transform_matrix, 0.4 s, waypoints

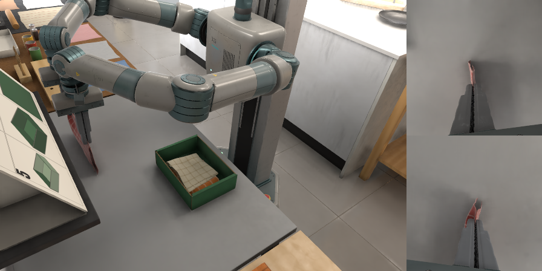R 692 -112 903, 4 0 -100, -100 2 -4, 2. L 695 65 904, 4 0 -100, 100 -1 4, 2. Base. Camera 826 875 1549, -45 -63 -64, -83 55 4
right matrix: -0.015 -0.999 0.038 0.692 -1.000 0.015 -0.001 -0.112 0.000 -0.038 -0.999 0.903; gripper: 0.002
left matrix: 0.012 0.999 0.037 0.695 1.000 -0.012 0.001 0.065 0.001 0.037 -0.999 0.904; gripper: 0.002
base: 0.000 0.000 0.000

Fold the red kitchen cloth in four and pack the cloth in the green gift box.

right matrix: -0.015 -0.985 0.170 0.659 -1.000 0.015 -0.001 -0.111 -0.001 -0.170 -0.985 0.876; gripper: 0.000
left matrix: 0.012 0.986 0.169 0.661 1.000 -0.013 0.002 0.065 0.004 0.169 -0.986 0.876; gripper: 0.000
